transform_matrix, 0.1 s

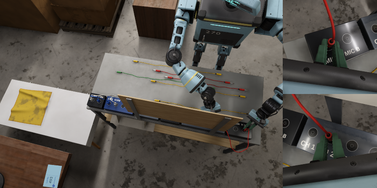R 645 61 91, 56 35 -75, 53 -85 0, 12. L 641 274 87, 58 -32 -75, -49 -87 0, 12. Base. Camera 1021 -156 1441, -31 -20 -93, -26 96 -11
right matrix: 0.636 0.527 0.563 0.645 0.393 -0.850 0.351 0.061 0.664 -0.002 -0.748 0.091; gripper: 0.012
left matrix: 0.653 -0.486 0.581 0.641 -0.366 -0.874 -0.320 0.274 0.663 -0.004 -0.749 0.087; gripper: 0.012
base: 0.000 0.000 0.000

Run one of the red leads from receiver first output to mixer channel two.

right matrix: 0.649 0.526 0.550 0.646 0.398 -0.851 0.344 0.061 0.649 -0.004 -0.761 0.069; gripper: 0.000
left matrix: 0.666 -0.487 0.565 0.640 -0.371 -0.873 -0.315 0.274 0.647 0.001 -0.763 0.065; gripper: 0.000
